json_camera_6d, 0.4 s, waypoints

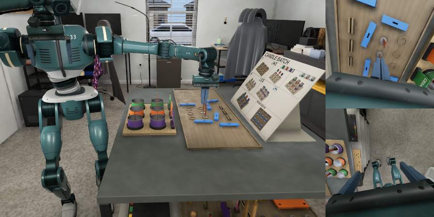R -396 -170 810, 0 92 38, -95 12 -28, 110. L 189 -34 1036, -1 92 38, -100 1 -3, 1. Base. Camera 430, 0 -92 -38
{"right": {"position": [-0.396, -0.170, 0.810], "rotation": [0.306, 0.366, -0.879, -0.952, 0.116, -0.283], "gripper": 0.110}, "left": {"position": [0.189, -0.034, 1.036], "rotation": [0.034, 0.382, -0.923, -0.999, 0.008, -0.033], "gripper": 0.001}, "base": [0.000, 0.000, 0.000]}

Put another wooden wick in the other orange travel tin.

{"right": {"position": [-0.396, -0.170, 0.810], "rotation": [0.306, 0.366, -0.879, -0.952, 0.116, -0.283], "gripper": 0.110}, "left": {"position": [0.189, -0.046, 1.031], "rotation": [0.032, 0.380, -0.925, -1.000, 0.012, -0.029], "gripper": 0.000}, "base": [0.000, 0.000, 0.000]}
